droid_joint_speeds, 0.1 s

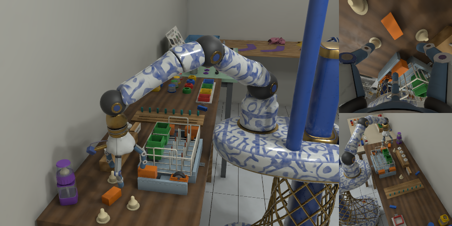R joints -53 54 -16 65 10 68 121, 474 387 98, -3 -12 -99, 14 -98 12, 101, tips 0 -59 147, 51 30 146, -51 29 147. Torso joints 583. Base. Camera 121 1182 686, 23 -88 -41, -97 -24 -1

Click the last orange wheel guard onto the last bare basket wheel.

[0.30, 0.51, 0.17, -0.72, 0.14, -0.10, -0.37, 0.28, 0.000, 0.000, 0.000, 0.000, 0.000, 0.000, 0.000, 0.000, 0.000, 0.001, 0.000, 0.000, 0.00]
